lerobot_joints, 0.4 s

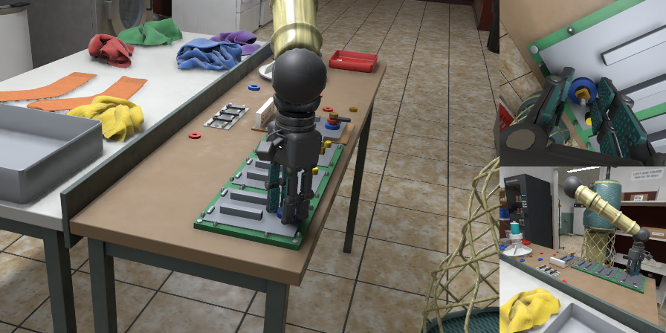R joints 90 16 61 90 -90 -60 60, 725 59 36, -1 0 -100, 25 -97 0, 33. Torso joints 779. Camera 1073 864 515, -29 -86 -42, -95 30 5
{"j1.pos": 89.6, "j2.pos": 16.0, "j3.pos": 60.6, "j4.pos": 90.2, "j5.pos": -90.3, "j6.pos": -60.4, "j7.pos": 59.7, "grip.pos": 30, "t1.pos": 779.3}

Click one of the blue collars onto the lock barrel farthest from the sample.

{"j1.pos": 89.5, "j2.pos": 15.8, "j3.pos": 60.3, "j4.pos": 90.1, "j5.pos": -90.4, "j6.pos": -60.4, "j7.pos": 59.8, "grip.pos": 21, "t1.pos": 779.5}
